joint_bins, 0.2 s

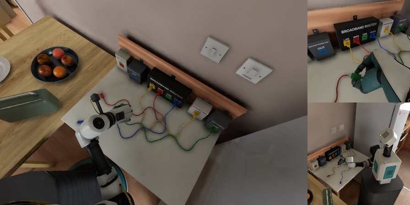R joints -15 25 125 -22 -87 117, 369 -420 96, 59 -5 -81, -9 -100 0, 7, tips 15 27 124, 16 54 125, 6 45 63, -11 43 56, -22 42 51. Torso joints 353. Base. Camera 66 -440 787, 38 -17 -91, -27 -96 7

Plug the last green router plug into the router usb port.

131 143 119 135 109 155 0 128 128 128 128 128 128 128 127 129 128 128 129 129 128 129 128 128 128 128
